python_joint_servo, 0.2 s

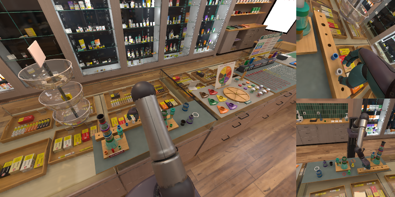R joints 3 59 -14 84 -101 -42 62, 630 -19 85, 0 0 -100, 71 71 0, 36, tips 15 21 125, 23 72 125, 6 72 125, -10 40 66, -21 39 59. Torso joints 932. Base. Camera 20 119 865, 68 -31 -67, -41 -91 0
arm.servo_j([0.049, 1.036, -0.248, 1.474, -1.765, -0.730, 1.086])
arm.gripper.move(0.036)
arm.move_thumb(0.015, 0.021, 0.125)
arm.move_index(0.023, 0.072, 0.125)
arm.move_middle(0.006, 0.072, 0.125)
arm.move_ring(-0.010, 0.040, 0.066)
arm.move_little(-0.021, 0.039, 0.059)
torso.move(0.932)
base.move(0.000, 0.000, 0.000)

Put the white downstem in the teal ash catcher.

arm.servo_j([0.061, 1.085, -0.230, 1.454, -1.732, -0.706, 1.049])
arm.gripper.move(0.034)
arm.move_thumb(0.015, 0.024, 0.125)
arm.move_index(0.024, 0.070, 0.125)
arm.move_middle(0.006, 0.070, 0.125)
arm.move_ring(-0.011, 0.040, 0.066)
